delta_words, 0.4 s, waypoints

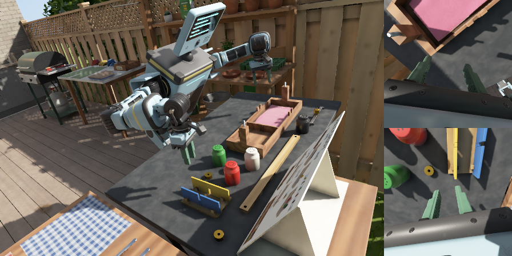R -93 497 714, 2 100 -1, -44 0 -90, 31. L 318 457 1287, 6 100 -2, -100 6 1, 67. Base. Camera 1425, -8 47 88, 99 17 0

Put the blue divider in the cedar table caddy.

R left 26 down 11 near 63 tipaway 1 cw 10 tipleft 1 L right 2 up 1 tipaway 2 ccw 7 tipleft 3 open 3 B500500500
